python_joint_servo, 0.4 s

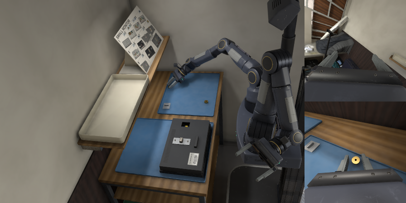R joints 50 70 28 53 24 36 79, 674 -442 30, 71 41 -57, 50 -87 0, 39. L joints 77 -31 -49 149 86 74 56, 116 466 372, 73 68 -7, 66 -67 35, 110. Torso joints 577. Base. Camera 139 1203 1370, 30 -70 -65, -95 -25 -17
right.servo_j([0.875, 1.218, 0.488, 0.932, 0.420, 0.620, 1.375])
right.gripper.move(0.039)
left.servo_j([1.351, -0.541, -0.859, 2.597, 1.495, 1.289, 0.978])
left.gripper.move(0.110)
torso.move(0.577)
base.move(0.000, 0.000, 0.000)

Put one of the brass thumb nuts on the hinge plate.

right.servo_j([0.872, 1.235, 0.486, 0.915, 0.420, 0.620, 1.371])
right.gripper.move(0.000)
